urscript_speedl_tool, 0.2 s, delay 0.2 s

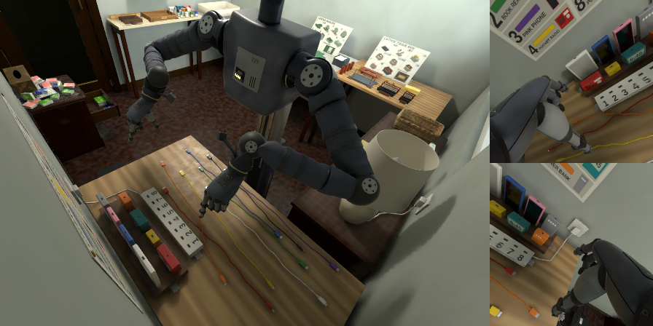R -314 608 690, 1 100 0, -69 0 -72, 72, tips 15 -12 123, 15 106 124, 6 43 75, -10 40 67, -21 39 60. L -14 608 400, 0 100 0, 70 0 72, 72, tips 15 12 123, 15 -106 124, 6 -43 75, -10 -40 69, -22 -39 61. Base. Camera 856, 9 72 69, 99 -12 0

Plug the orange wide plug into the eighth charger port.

speedl(in_tool([-0.046, -0.060, 0.084, -0.01, 0.00, 0.20]), a=5) # right
rq_move(128) # right
set_thumb([0.001, 0.023, -0.006]) # right
set_index([0.000, -0.036, -0.026]) # right
set_middle([0.000, 0.000, 0.000]) # right
set_ring([0.000, 0.000, 0.000]) # right
set_little([0.000, 0.000, 0.000]) # right
speedl(in_tool([0.109, 0.022, 0.012, -0.24, 0.43, -0.43]), a=5) # left
rq_move(136) # left
set_thumb([0.000, -0.035, -0.003]) # left
set_index([0.000, 0.047, -0.003]) # left
set_middle([0.000, 0.000, 0.000]) # left
set_ring([0.000, 0.000, 0.000]) # left
set_little([0.000, 0.000, 0.000]) # left
set_base([0.000, 0.000, 0.00])
